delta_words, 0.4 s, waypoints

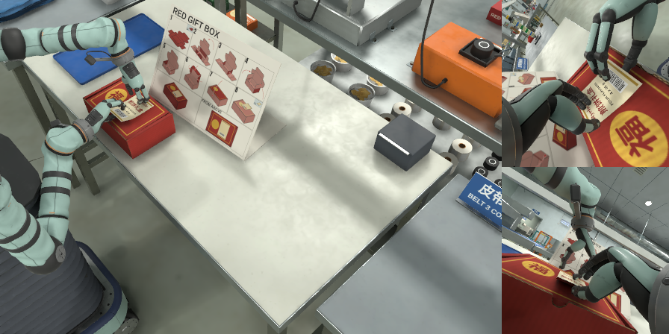R -392 964 981, 35 63 70, 60 -72 35, 22, tips 12 19 104, 18 54 105, 3 53 105. L -350 973 1047, -12 98 16, -72 -20 66, 29, tips 13 -18 104, 18 -59 105, 3 -61 105. Base. Camera 1870, -1 78 62, 100 1 0

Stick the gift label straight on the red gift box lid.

R left 13 near 12 tipaway 0 close 1t502502501i500501501m500500500 L left 1 down 3 away 1 tipaway 0 open 4t500500500i500493501m500499500 B500500500
